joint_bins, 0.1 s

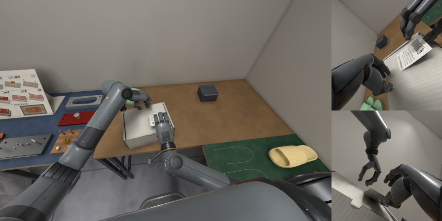R joints -7 32 -52 129 98 56 -94, 470 -51 977, 89 1 -46, 46 0 89, 39, tips 17 19 124, 26 75 124, 6 75 124, -15 75 121. L joints 34 21 -29 97 51 -74 -32, 599 16 963, 15 -1 -99, -28 96 -5, 24, tips 16 -26 124, 25 -66 125, 6 -67 124, -14 -67 121. Torso joints 725. Base. Head -12 50. Camera 125 -16 1476, 63 -13 -77, -21 -98 0

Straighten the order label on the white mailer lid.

131 123 126 124 128 128 126 107 128 128 128 128 128 128 128 128 128 128 128 128 128 128 128 128 128 128 128 63 128 128 128 128 128 128 128 128 128 128 128 128 128 128 128 128 128 128
